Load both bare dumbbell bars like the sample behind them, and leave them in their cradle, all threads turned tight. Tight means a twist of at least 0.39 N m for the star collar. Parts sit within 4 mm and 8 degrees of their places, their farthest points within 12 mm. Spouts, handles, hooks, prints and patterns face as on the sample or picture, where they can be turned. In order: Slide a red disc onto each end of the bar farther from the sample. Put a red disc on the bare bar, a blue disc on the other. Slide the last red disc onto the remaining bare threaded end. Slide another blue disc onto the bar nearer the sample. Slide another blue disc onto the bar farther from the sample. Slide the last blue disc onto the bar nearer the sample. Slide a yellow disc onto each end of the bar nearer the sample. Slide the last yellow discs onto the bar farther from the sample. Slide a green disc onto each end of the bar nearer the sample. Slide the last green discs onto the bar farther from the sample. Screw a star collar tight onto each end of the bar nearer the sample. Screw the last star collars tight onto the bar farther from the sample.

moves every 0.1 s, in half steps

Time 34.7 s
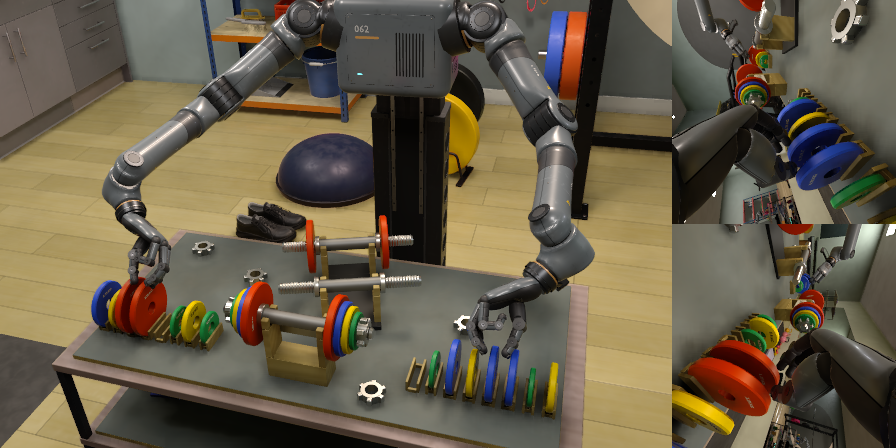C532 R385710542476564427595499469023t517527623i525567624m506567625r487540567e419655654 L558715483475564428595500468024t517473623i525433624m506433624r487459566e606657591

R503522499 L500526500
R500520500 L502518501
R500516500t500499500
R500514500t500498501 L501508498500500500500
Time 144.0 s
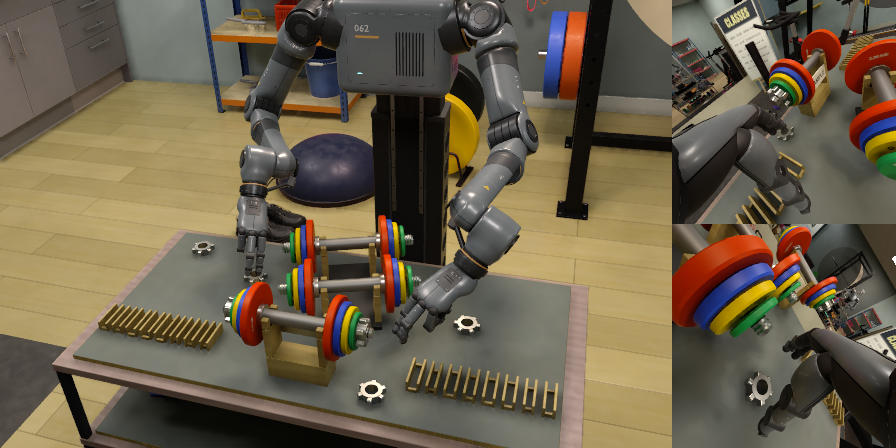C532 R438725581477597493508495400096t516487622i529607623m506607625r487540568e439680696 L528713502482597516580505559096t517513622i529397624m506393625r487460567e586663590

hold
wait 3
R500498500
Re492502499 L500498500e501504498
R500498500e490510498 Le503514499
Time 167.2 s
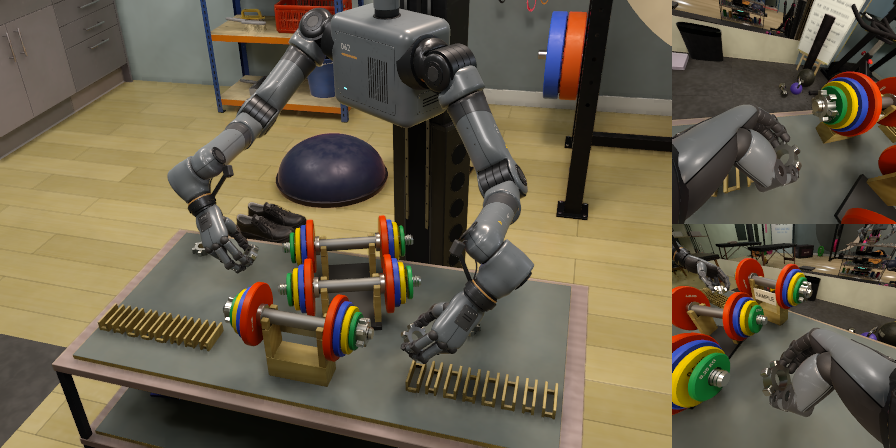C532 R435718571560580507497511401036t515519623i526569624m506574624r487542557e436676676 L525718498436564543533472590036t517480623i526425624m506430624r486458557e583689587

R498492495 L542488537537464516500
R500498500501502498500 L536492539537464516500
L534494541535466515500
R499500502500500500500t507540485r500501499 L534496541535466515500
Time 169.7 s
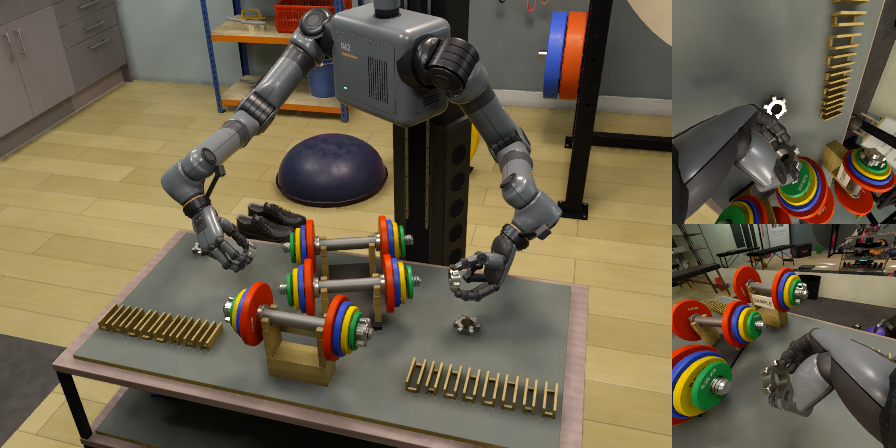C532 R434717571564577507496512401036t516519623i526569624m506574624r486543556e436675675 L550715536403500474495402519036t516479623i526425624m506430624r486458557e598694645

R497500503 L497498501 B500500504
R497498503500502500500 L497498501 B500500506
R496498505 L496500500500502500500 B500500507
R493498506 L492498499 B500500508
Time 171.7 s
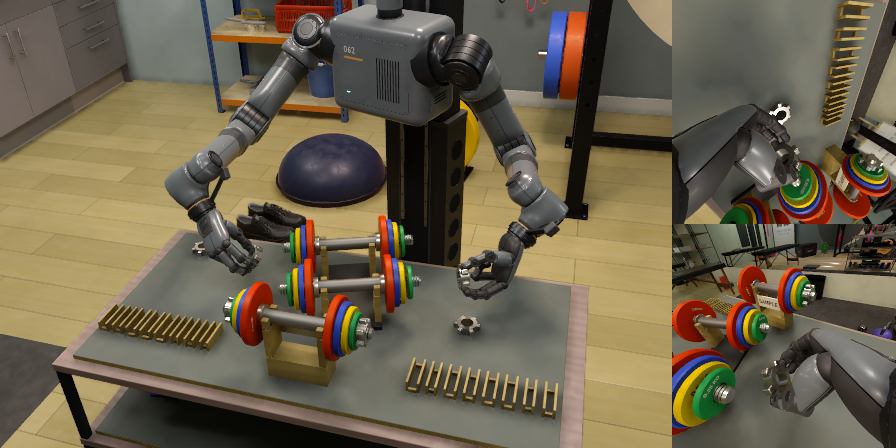C532 R438717568564576509499512401036t514519623i526569624m506574625r486543556e431681673 L555715537404500471494402519036t516479623i526425624m506430624r486458557e603697647

R468498528500508500500 L459498495500508500500 B500500522
R467500530501508498500 L457498495500508500500 B500500522
R465500532500508500500t506536488m500479492 L455498494500508500500 B500500522
R463500531500508500500 L455498494500508500500 B500500523
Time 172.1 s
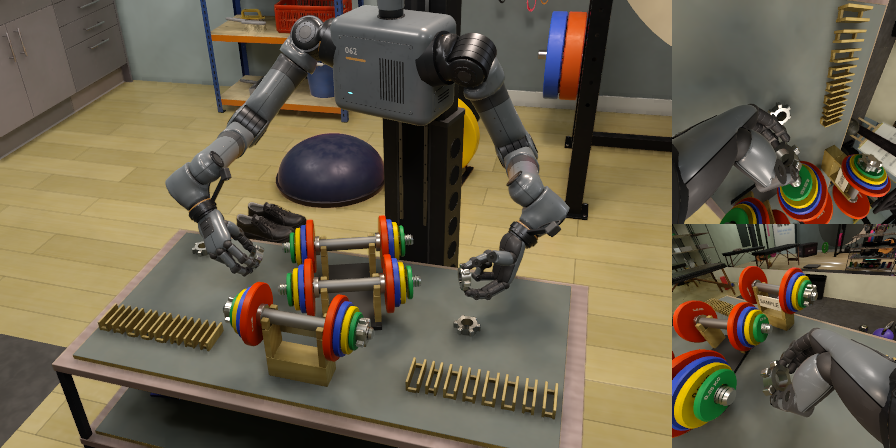C532 R438717567564577509500512401036t514519623i526569624m506574624r486543556e430683673 L556715537404500471494402519036t516479623i526425624m506430624r486458557e604699647

R465498532500508500500 L455498494500508500500 B500500524
R465498532500508500500 L455500494500510500500 B500500524
R464498533500510500500 L453498493500510500500 B500500524
R461498535501510498500e484500541 L451498494500510500500 B500500524
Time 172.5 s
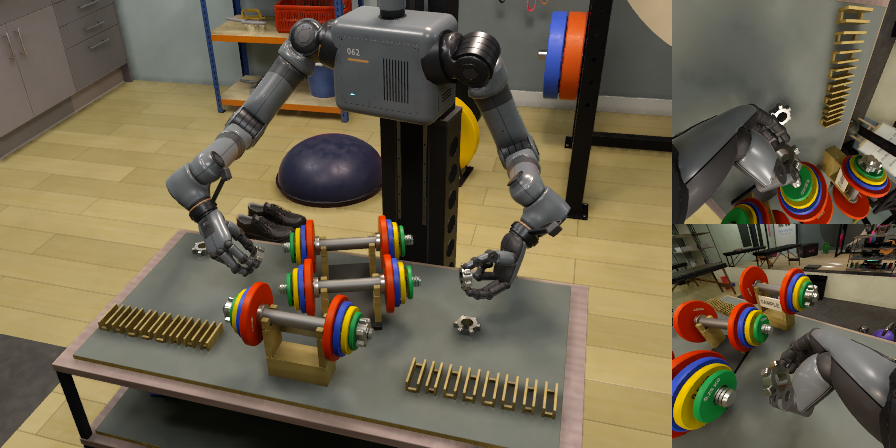C532 R439717567564577509500512401036t515519623i526569624m506574624r486543556e428684673 L557715537404500471494402519036t516479623i526425624m506430624r486458557e605700647

R461500535501510498500 L451498494500508500500 B500500525
R461500535500510500500 L451500494500508500500 B500500525
R462498533500508500500 L452500492500510500500 B500500525
R461498535500508500500 L452498492500510500500 B500500524
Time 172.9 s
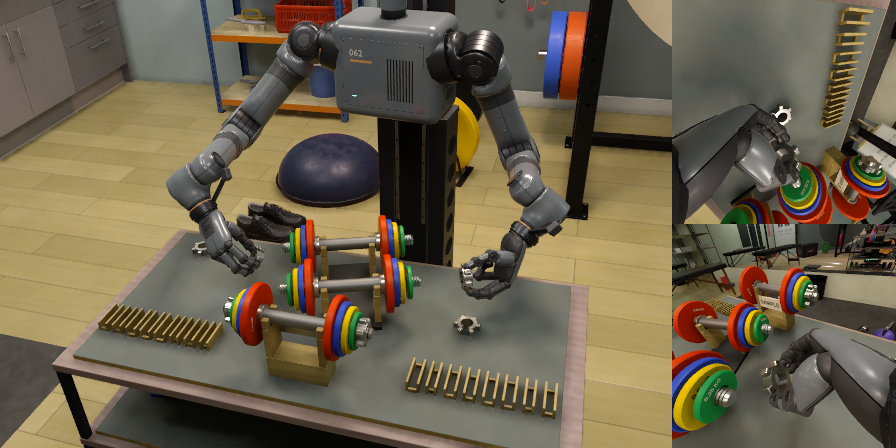C532 R439717567564576509500512401036t515519623i526569624m506574624r486543556e426684674 L557715537405500470494402519036t516479623i526425624m506430624r486458557e606701647

R461500535500510500500 L451498494500510500500 B500500525
R459500536500510500500 L451498494500510500500 B500500525
R459498534500510500500 L451498494500510500500 B500500525
R461498535500510500500 L452498492500510500500 B500500524
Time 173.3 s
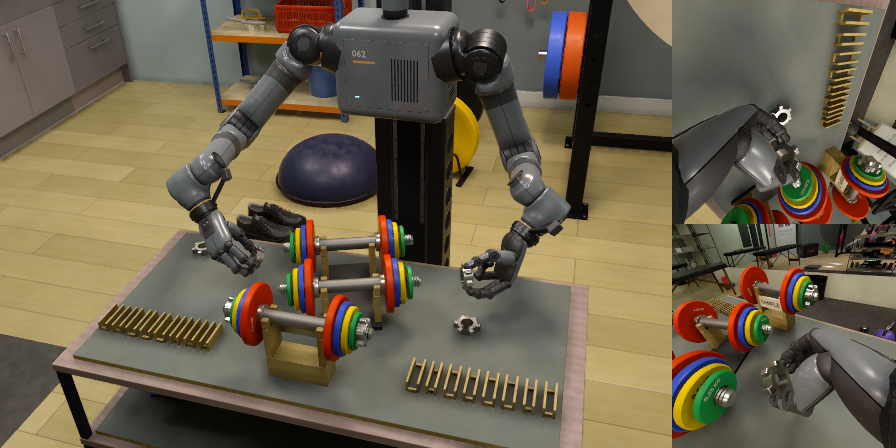C532 R439717566564577509500512401036t515519623i526569624m506574624r486543556e425685674 L557715537405500470494402519036t516479623i526425624m506430624r486458557e607702647

R461500535500510500500 L452500492500510500500 B500500524
R461500535500508500500 L452500492500510500500 B500500524
R464500533501508498500 L451498494500508500500 B500500524
R462498533501510498500 L451500494500508500500 B500500523
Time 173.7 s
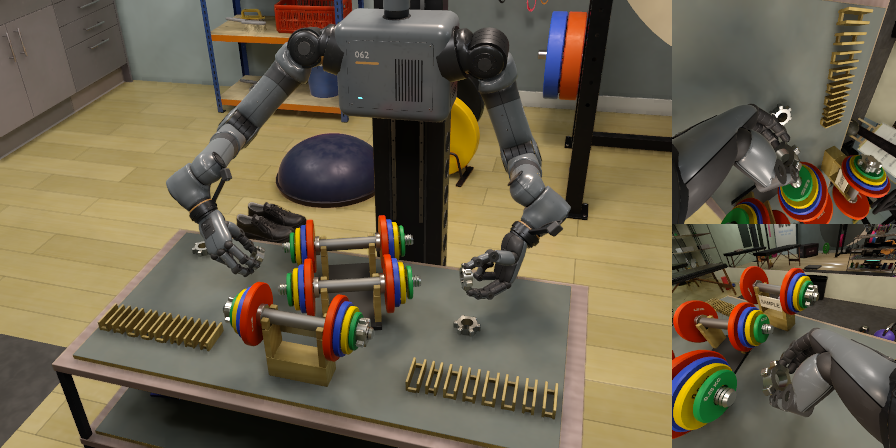C532 R439717567564576509500512401036t515519623i526569624m506574624r486543556e424685674 L557715537405500470494402519036t516479623i526425624m506430624r486458557e607703647

R462498533500510500500 L453498493500510500500t506463487m500520492 B500500523
R464498533500508500500 L453498493500510500500 B500500522
R464498533500508500500 L455498494500508500500 B500500522
R465500532500508500500 L455498494500508500500 B500500522
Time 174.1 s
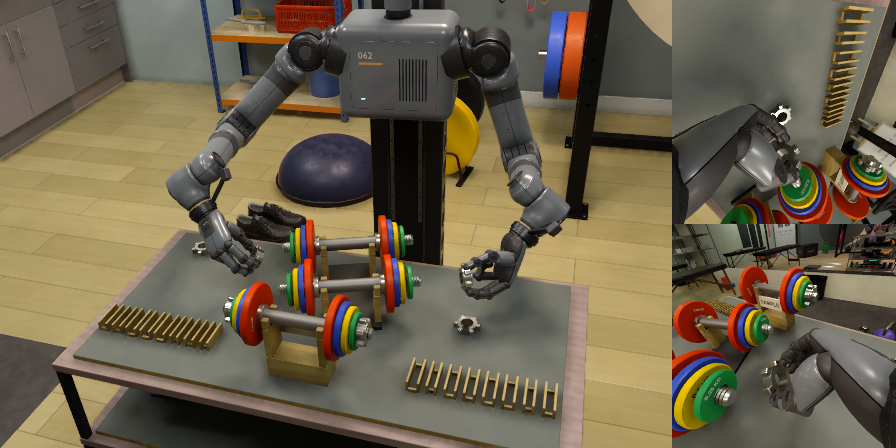C532 R439717567564576509500511401036t515519623i526569624m506574624r486543556e423684675 L556715537404500470494402519036t518480623i526425624m506430625r486458557e607704646

R465500530500508500500 L455500494500508500500 B500500521
R465500530502508501500 L457500495500508500500 B500500520
R465498530502508501500t507536488i499484496 L457498495500508500500 B500500519
R468498528500508500500 L459498495500508500500 B500500519
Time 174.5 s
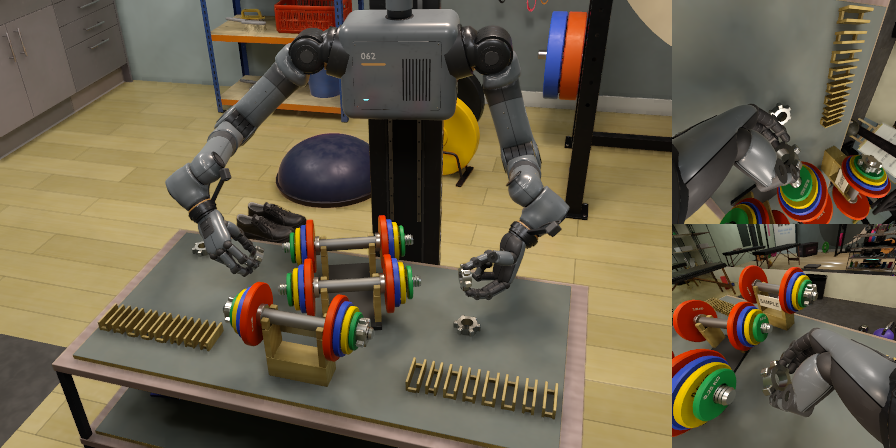C532 R438717567564577509500512401036t515519623i526569624m506574624r486543556e422683675 L556715537404500471494402519036t518480623i526425624m506430625r486458557e607704646

R470500527500508500500 L462500494500508500500 B500500519
R470498527500508500500 L463498495500508500500 B500500518
R471498525501508498500t504535488 L465498495500508500500 B500500516
R473500526501506498500 L465498495500508500500t503463487 B500500515
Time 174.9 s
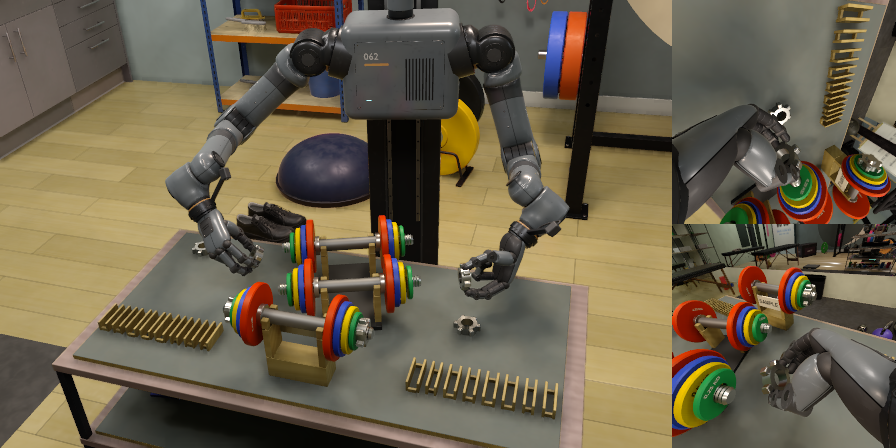C532 R438717567564576509499512401036t517519623i526569625m506574624r486543556e422682676 L555715537404500471494402519036t518480623i526425624m506430625r486458557e607704646

R474500524500506500500 L465500495500506500500 B500500515
R474498522500506500500 L467498496500506500500 B500500514
R478498519500506500500 L471498498500506500500 B500500513
R478498519500506500500t504534489i499485495 L474498496500504500500 B500500512
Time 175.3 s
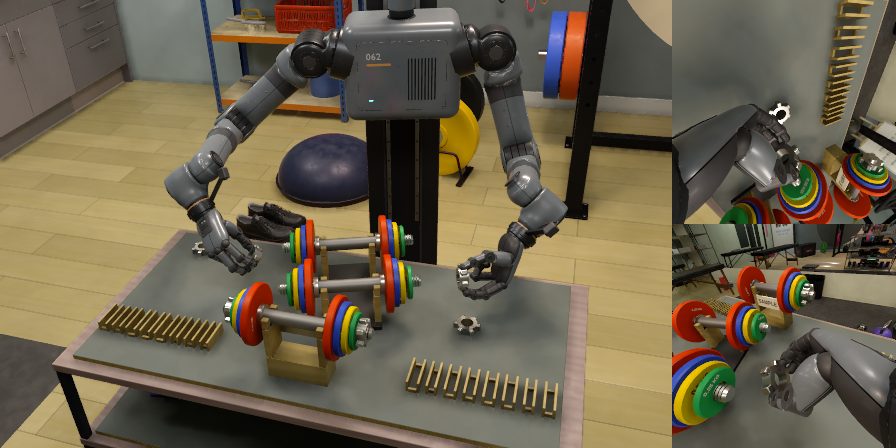C532 R437717568564576508499512401036t516519623i526569625m506574624r486543556e422682676 L555715536404500472494402519036t517480623i526425624m506430625r486458557e607704645

R480500520500504500500 L474500496500504500500 B500500511
R480498518500504500500 L475500497500506500500 B500500510
R481500516500504500500t504537488i499484496m500479492 L478498496 B500500509
R484498513500504500500t505540486i499483495m500478491 L480498497500504500500 B500500508
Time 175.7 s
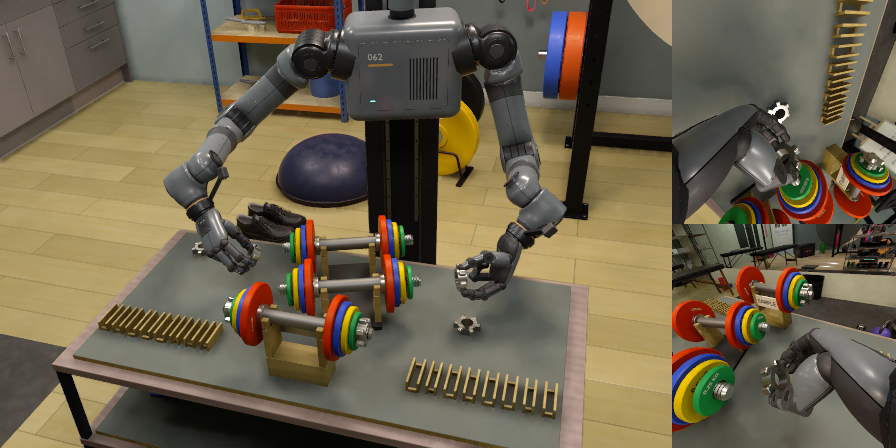C532 R436717569564576508498512401036t516519623i526569624m506574624r486543556e422681677 L554715536404500472495402519036t517480623i526425624m506430625r486458557e606703645

R487500512500504500500 L481500499 B500500507
R488498510t505538487 L485498499500504500500 B500500505
R489498511500502500500 L487498500 B500500504
R492498510t505537488m500479492e496492511 L488498498500502500500 B500500503
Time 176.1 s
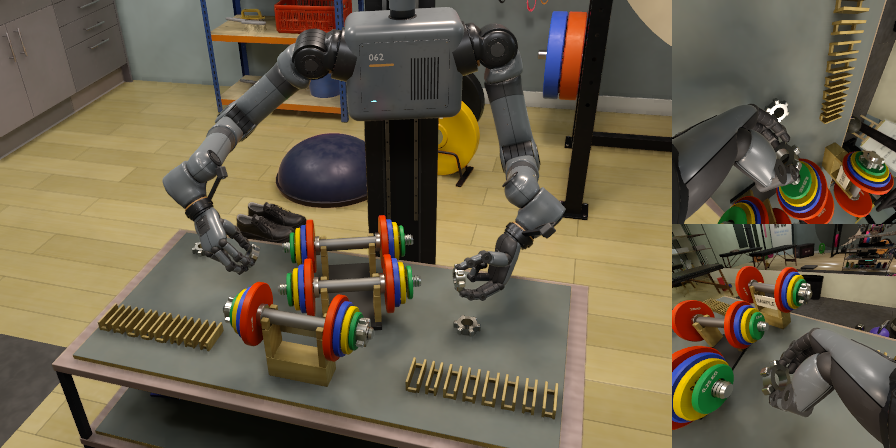C532 R436717569564576507498512401036t516519623i526569624m506574624r486543556e423681678 L553715536404500473495402519036t517480623i526425624m506430625r486458557e606703644

R493498508500502500500 L490500498 B500500503
R493498506t504536488i499484496 L494500500
R496500505500502500500 L496500500500502500500
R497500503 L496498500
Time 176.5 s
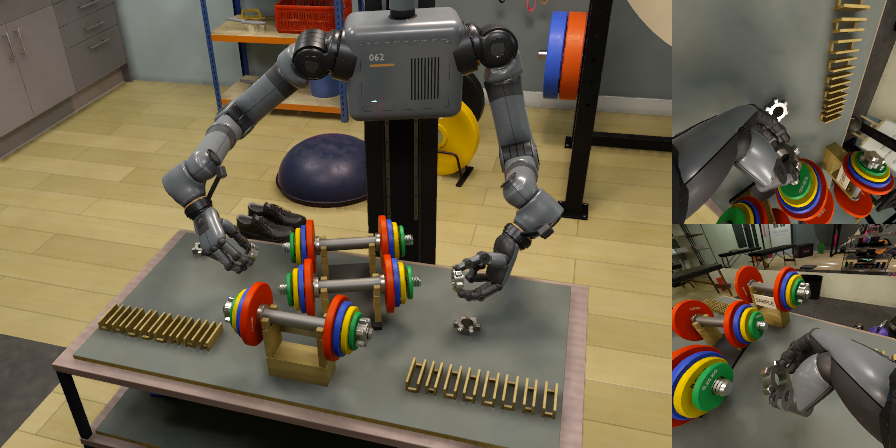C532 R435717570564577507497512401036t515519623i526569625m506574624r486543556e422680679 L552715536404500474495402519036t517480623i526425624m506430625r486458557e606703644

R497498503 L496498500
hold
Rt505535489i499485495m500480492
hold
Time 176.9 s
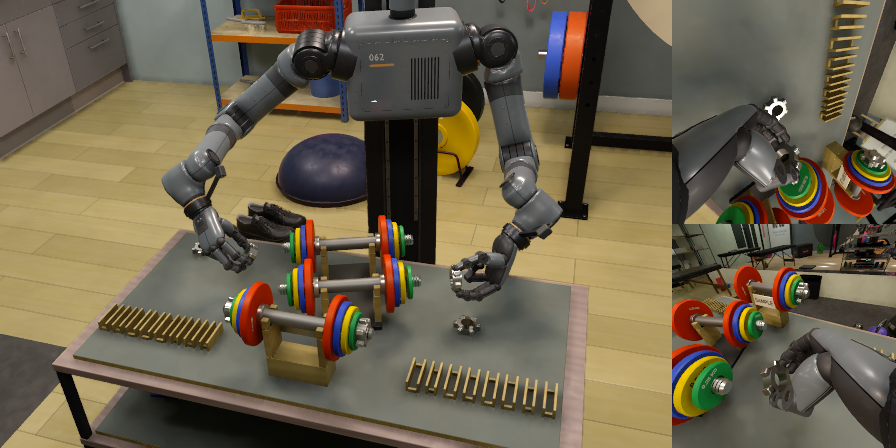C532 R434717570564576507497512401036t515519623i526569625m506574624r486543556e422680679 L551715536403500474495402519036t517480623i526425624m506430625r486458557e605703644

hold
hold
Rt505536488i499485496m500479492
hold
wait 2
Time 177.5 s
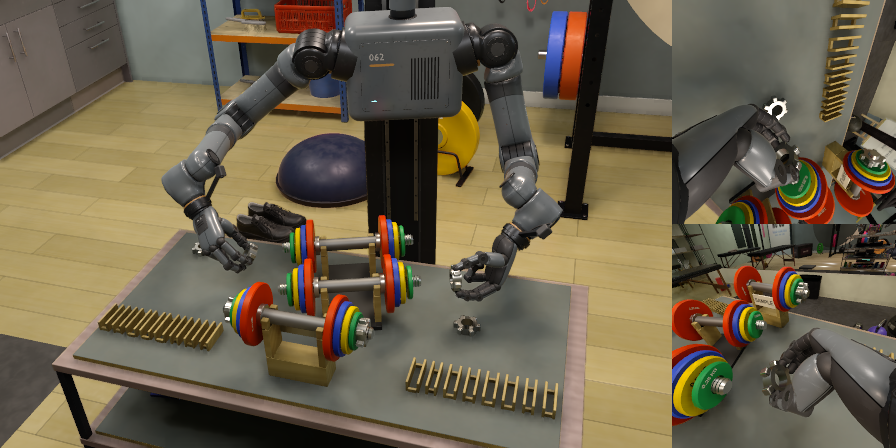C532 R434717570564577507497512401036t515519623i526569624m506574624r486543556e422680679 L551715536403500474495402519036t517480623i526425624m506430625r486458557e605703644

R503500486509504493500 L492502503489500500500
R508502469519508484500 L483504506478500500500
R512506451530512477500 L477508510470500499500
R514508439537514471500 L472508511462500499500e499508538
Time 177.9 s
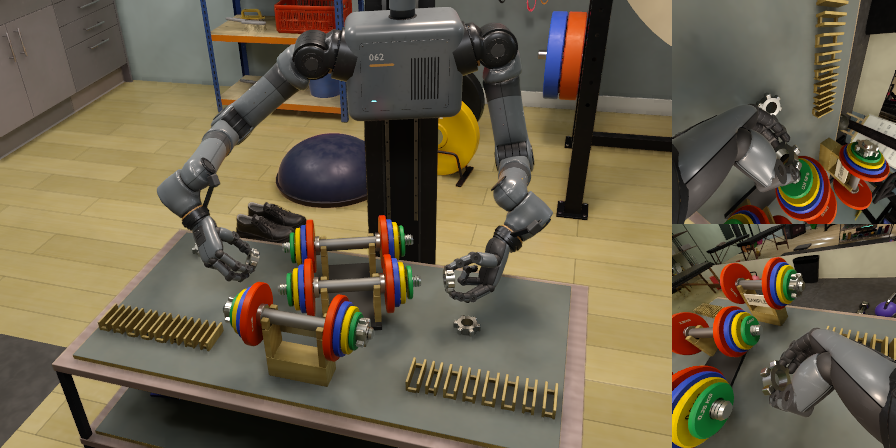C532 R437718563575565514493529405036t515519623i526569624m506574624r486543556e421680670 L547716537403496474494407536036t517480623i526425624m506430625r486458557e604705648

R516506435539516470500 L469506510464500499500e512504530
R518506436539516470500 L471506508472500500500e507502522
R517508438540518468500 L476504508485500501500
R516510440540518468500 L479502505
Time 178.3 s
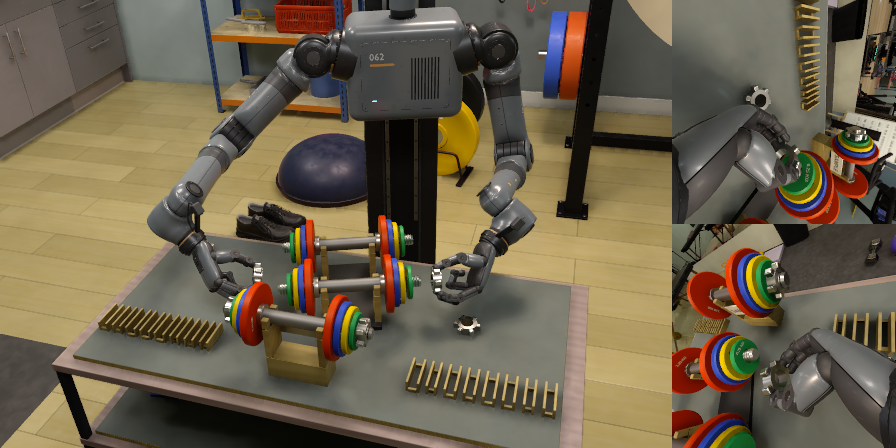C532 R441719549590539520492559419036t515519623i526569624m506574624r486543556e424679649 L541717539403492475494415552036t517480623i526425624m506430625r486458557e604705653

R515510444539516470500 L487500501
R518508451536514473500
R523504466523510483500
R524500481508506495500 L501498503500502500500
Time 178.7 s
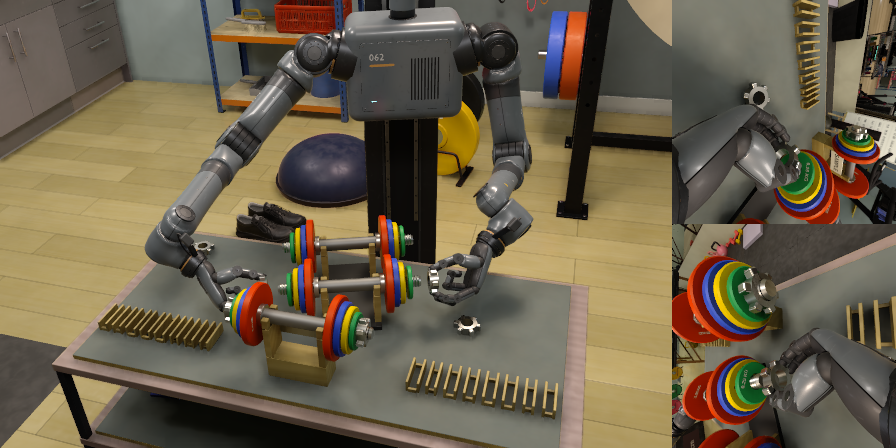C532 R446720539597518518497576435036t515519623i526569624m506574624r486543556e430677632 L540717539403492475494414551036t517480623i526425624m506430625r486458557e603706653

R513498494
hold
R499500502
R500500500500500500500
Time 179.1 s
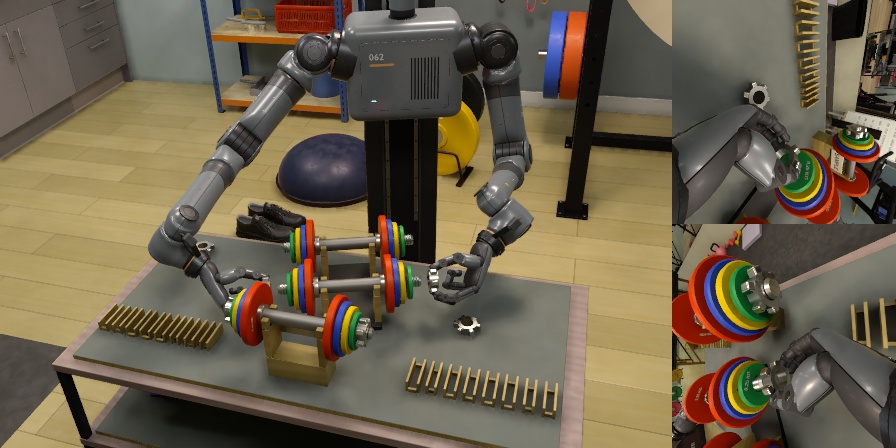C532 R447720539597519517497576435036t515519623i526569624m506574624r486543556e430678632 L540717539403492476494415552036t517480623i526425624m506430625r486458557e604705653

hold
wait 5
L502498501
hold
hold
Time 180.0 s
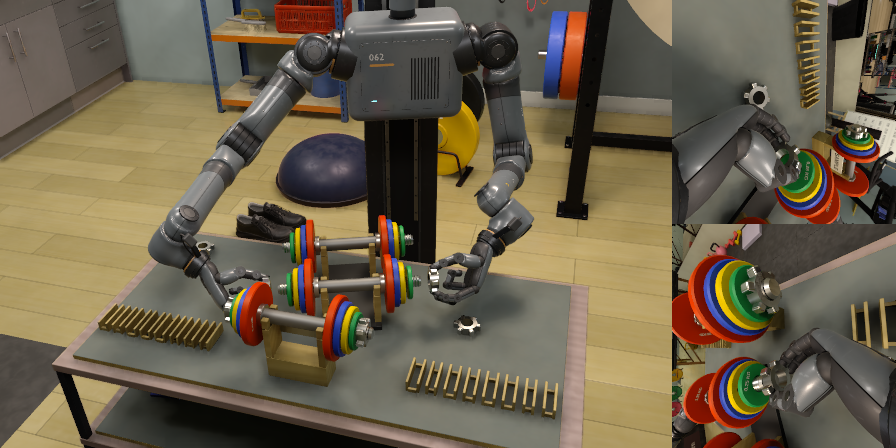C532 R447720539597519517497576435036t515519623i526569624m506574624r486543556e430677632 L540717539403492476494415552036t517480623i526425624m506430625r486458557e604705653

hold
R508498501 L491498496
R517496500501502498500 L482498496
R522498500 L480498497
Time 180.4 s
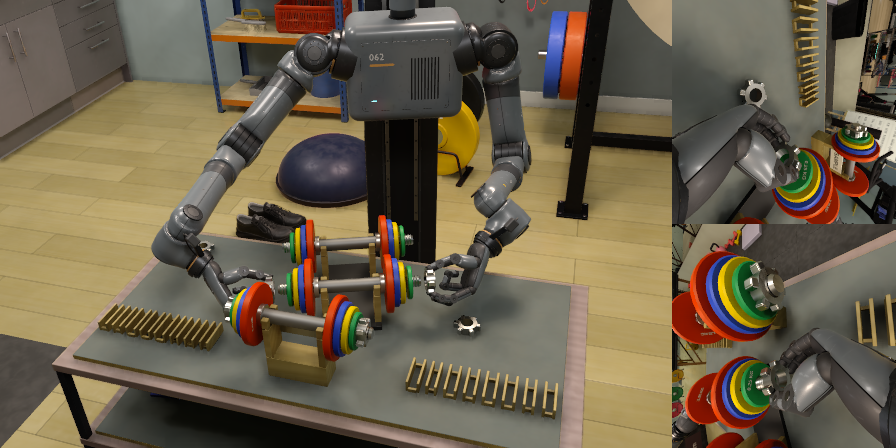C532 R449720539597518516497576435036t515519623i526569624m506574624r486543556e430678633 L537717538403492476494414552036t517480623i526425624m506430625r486458557e603705652

R519498501 L482498497e506498489
R517498500 L484498498e515496489
R517498500 L485500501e510496491
R516498502 L485498501
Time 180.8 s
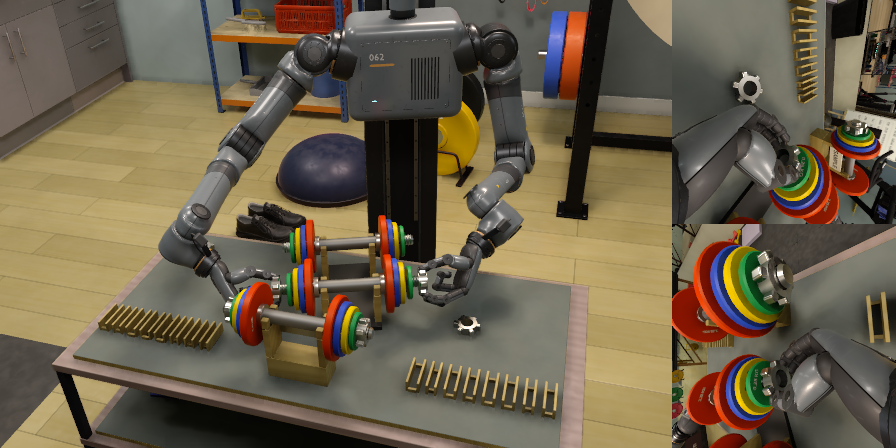C532 R452720539597518516496576435036t515519623i526569624m506574624r486543556e431680634 L534717538403492476494415552036t516480623i526425624m506430624r486458557e604705650

R515498501503500499500 L487498500496500499500
R517498500518498498500t505538487i499483495m500477491 L487498500481500499500
R517498500537498499500t506539486 L487498500463500501500
R517498500545498500500 L487498500455500500500
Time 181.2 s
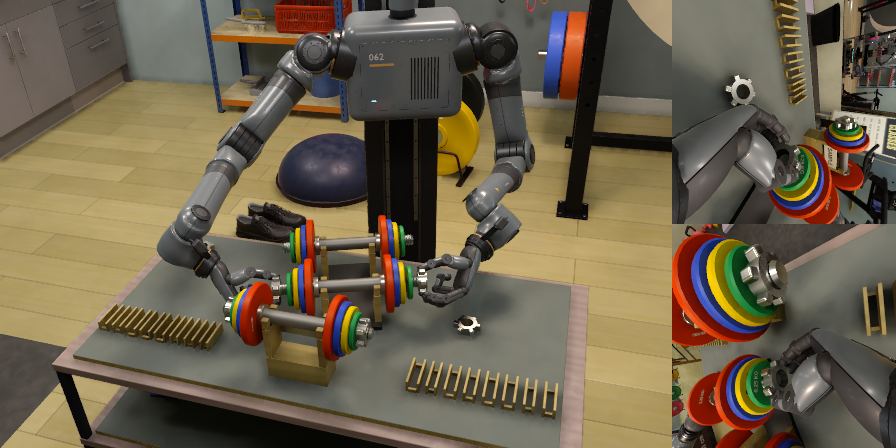C532 R453720539597515519496587450036t514519623i526569624m506574624r486543556e431677631 L534717538403488478494426566036t516480623i526425624m506430624r486458557e605705652

R516498502545498500500 L487498501453500499500
R515498501545500500500 L485498501453500499500
R515498499543500499500 L487498501457500501500
R517498500528498500500 L487498500472500500500
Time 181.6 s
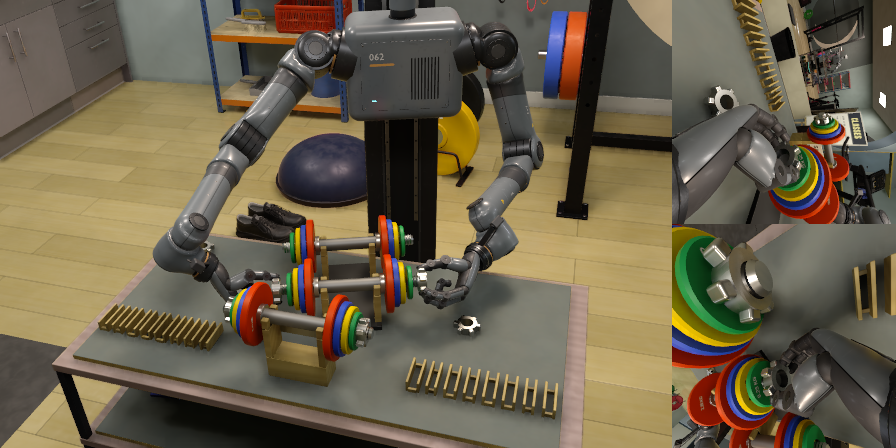C532 R453720539597509522495598480036t514519623i526569624m506574624r486543556e435671620 L534717538403482482493450586036t517480623i526425624m506430624r486458557e610704653

L487498500
R515498499
hold
Rt506531492i499487497m500482494 L489500500t503471491i499514497m500514495
R508502497t502511498i500496499m500493498 L493504497t501490498i500505499m500505498
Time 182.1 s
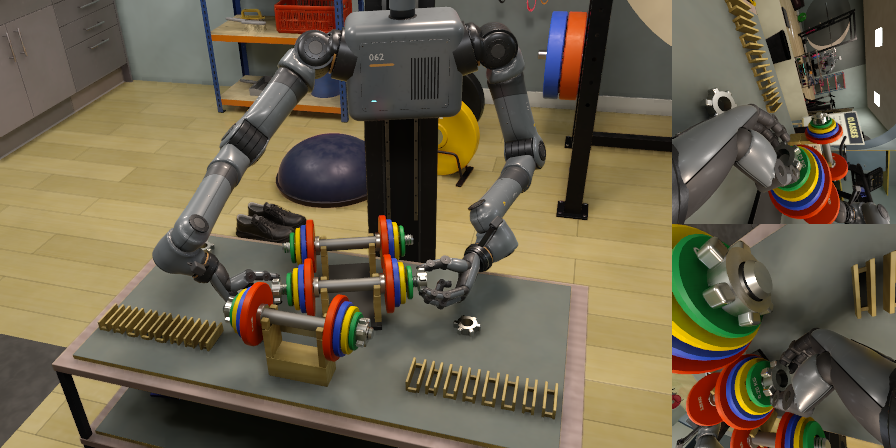C532 R453720539597509522495598481036t514519623i526569624m506574624r486543556e436670618 L534717538403482483493452587036t517480623i526425624m506430624r486458557e611703652

R502506494t500499500i500501500m500501500 L498510495t500501500i500499500m500499500
R502504488t500499500 L501516498501500498500i500498500m500498500
R501500479497500503500t500500499i500502500m500502500 L501520503500502494500t499500500i500497500m500497500
R501500470493502508500t501500500i500503500m500502500 L500528504499508485500t499500500i500497500m500497500
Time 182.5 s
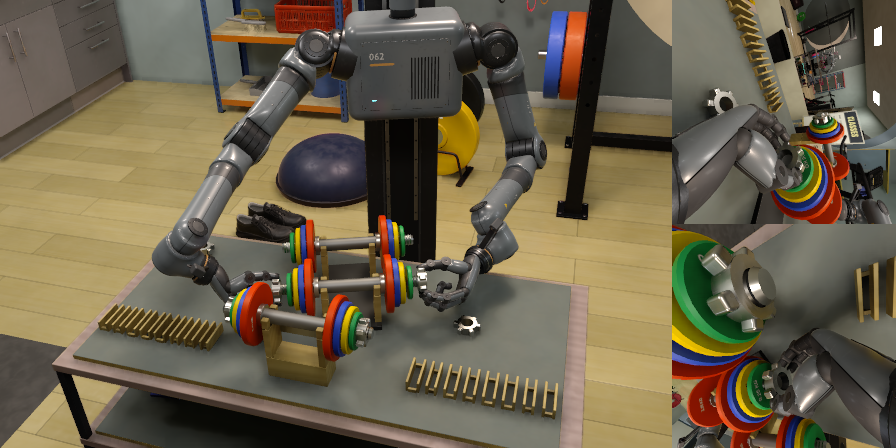C532 R453720538597509523495598480042t512514623i526570624m506576624r486543556e438668615 L534718538403483484494453588043t519485624i526424624m506429624r486458557e612703651

R499502463491504512500t503497500i501508500m500506500r500499502 L499536502498512476500t498503499i501494500m500493500r500501502
R497508456486506514500t507495500i501514500m500510500r500499505 L499540491497516469500t496505499i501491500m500488500r500501505
R497520463480506514500t506496500i501510500m500507500r500499505 L500532477496518464500t497503500i501494501m500491501r500502506
R498524471466506511500t505499500m500502500r500499505 L501524470496520464500t498500500i500498500r500501506
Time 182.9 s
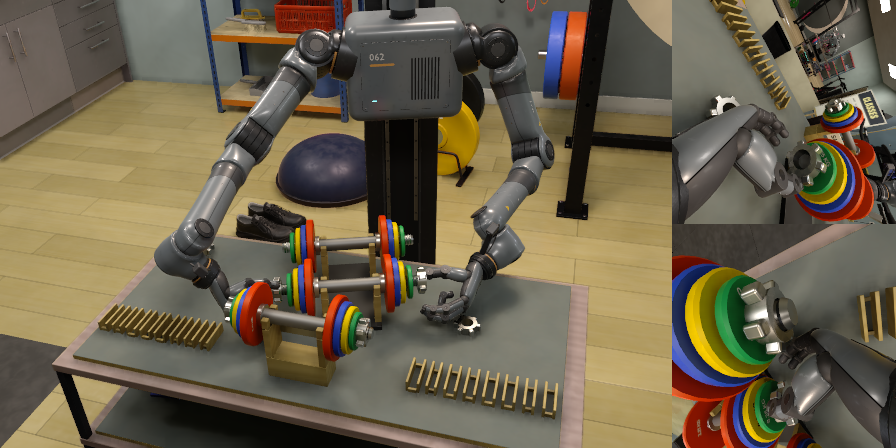C532 R453722530596521518485594470060t516508623i527583624m506584624r487542560e439667613 L533726537400504495494456590061t517494623i527415624m506417624r487459561e615700644

R498522478454506508500t504501501r500499505 L496516464497518469500t499497500i500502500r500500502
R497524486447504504500t503503501r500499504 L498508461498512478500t500495500r500500504
R500526496442502500500t501505501i500499500r500499503 L498498459499506487500t501494501
R502526507441502499500t498508500 L498488461500502494500
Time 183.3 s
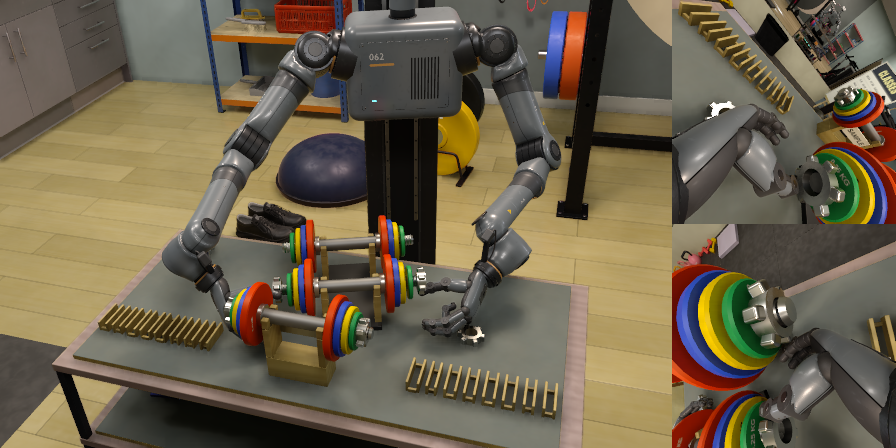C532 R452727526596529506481576437064t523503624i527583624m506584624r487541566e436677624 L533728530402521505496459591058t514492623i527417624m506417625r487460566e614696632

R504522518441502499500t496510500 L498478465t503496501
R504512529447500499500t495506500e495546575 L498468476t503497500
R504500536453500499500t494499500e497536570 L499462487t503498500
R503490537466500500500t494495500 L499460497t503499500
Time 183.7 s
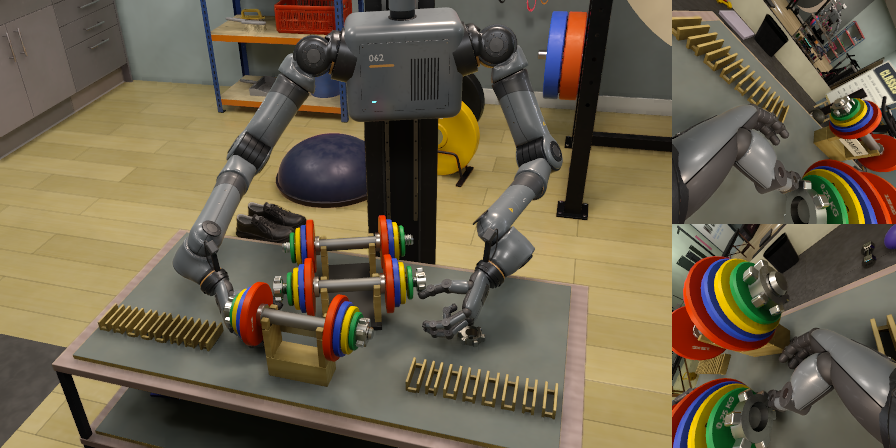C532 R452730530596529495482546413048t519519623i527583624m506584624r487540566e435687639 L533723524403522505496458591054t516487624i527417624m506417625r487460567e613694627

R505484538481500499500t496492500 L500458506t503501500
R504480536498500499500t498492500 L500466517
R503476531513500499500t500492500 L499470525t501502500
R503474520528500500500t502493500 L500480534t500503500
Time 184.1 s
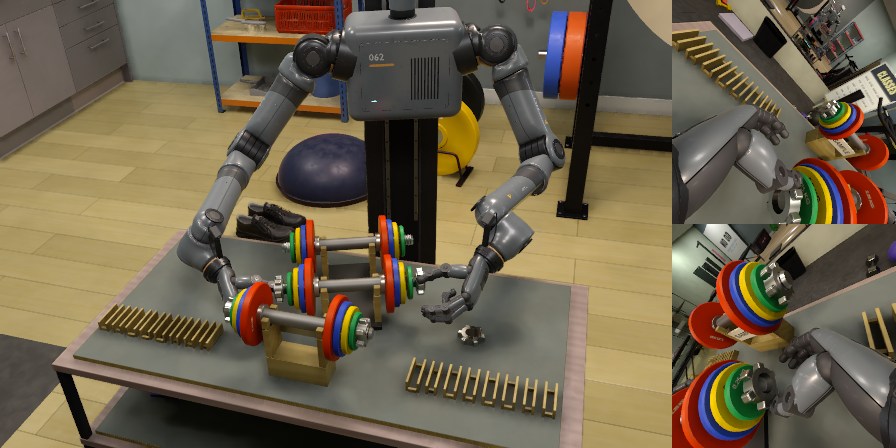C532 R452726537596529494481543412055t513512623i527583624m506584624r487540566e432688649 L532715527403522505496458591054t518487624i527417624m506417625r487460567e616694630

R503476514540500500500t503495500 L500490539
R503476508551500500500t503496500 L500502539t499503500
R503478499557500502500 L499512536t499503500
R500482489559500501500t502499500 L499522532t499503500
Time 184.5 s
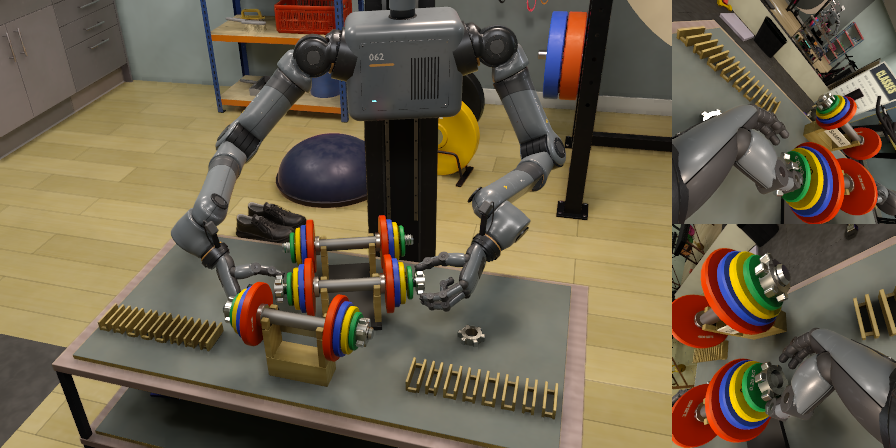C532 R453721539596529504481571433059t516508623i527583624m506584624r487540566e427681644 L532715535403522505495458591055t518488624i527417624m506417625r487460567e618696637

R499486485557500502500t502500500 L499530525t498503500
R500492478551500502500t502501500 L499536515t498503500
R499498474540500502500 L496538505
R501506468525500501500t501502500 L496540494
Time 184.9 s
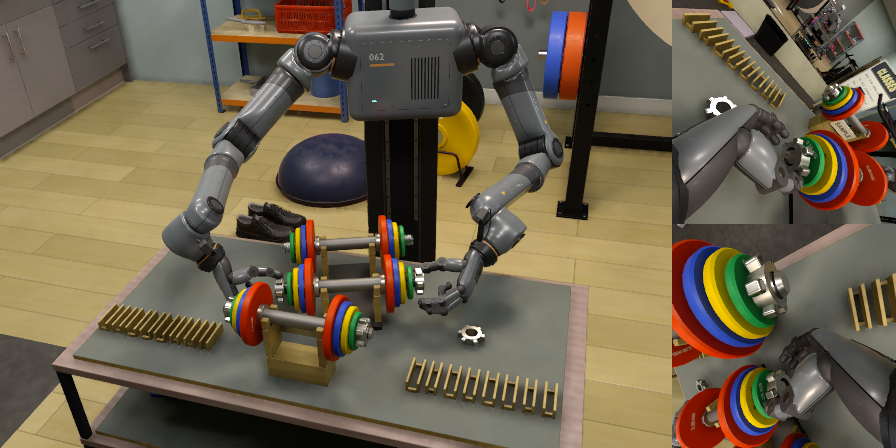C532 R453719535595526514480591464059t517508623i527583624m506584624r487540566e430673627 L532722538403522505495458591058t518491624i527417624m506417625r487460567e617698640

R502514467511500500500 L497536484t498501500
R501520468496500500500t501503500 L500526472t498500500
R502524471480500501500 L500518466t498499500e494488466
R502526477466500500500 L500508461t499497500
